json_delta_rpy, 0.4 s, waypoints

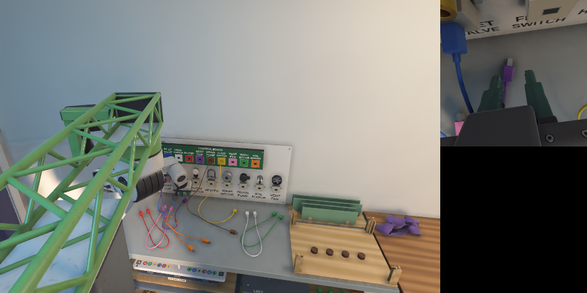R 874 -70 68, 49 -8 -87, -15 -99 0, 30. Base. Camera -387 -212 930, 91 -4 -42, -4 -100 0

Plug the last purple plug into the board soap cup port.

{"arm": {"position": {"x": 13.1, "y": 9.5, "z": -45.5}, "rotation": {"roll": -2.4, "pitch": -15.1, "yaw": 0.3}, "grip": 0.34}, "base": {"forward": 0.1, "left": 0.0, "turn_left": 0.0}}
